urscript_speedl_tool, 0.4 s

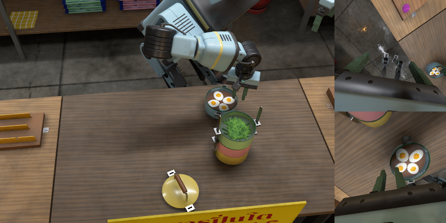R 273 1053 887, 0 100 -1, -97 1 25, 24. L 591 879 1112, 0 100 0, -68 0 -73, 110. Camera 1151, 0 79 61, 100 0 0

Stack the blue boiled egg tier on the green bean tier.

speedl(in_tool([-0.003, 0.001, 0.027, 0.00, 0.00, 0.00]), a=5) # right
rq_move(199) # right
speedl(in_tool([0.000, 0.000, 0.000, 0.00, 0.00, 0.00]), a=5) # left
rq_move(0) # left
